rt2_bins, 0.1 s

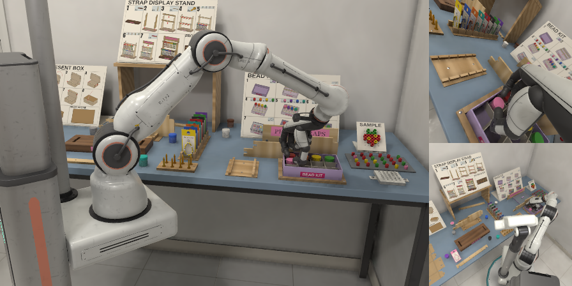R 669 -62 37, -2 6 -100, 23 97 5, 16, tips 24 40 155, 24 93 156, 9 62 102, -14 59 88, -31 57 79. Base. Camera -269 -929 543, 54 77 -34, 82 -57 1

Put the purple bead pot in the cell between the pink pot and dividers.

0 126 130 137 128 128 131 225 128 128 128 128 128 128 128 128 128 128 128 129 128 128 129 128 128 128
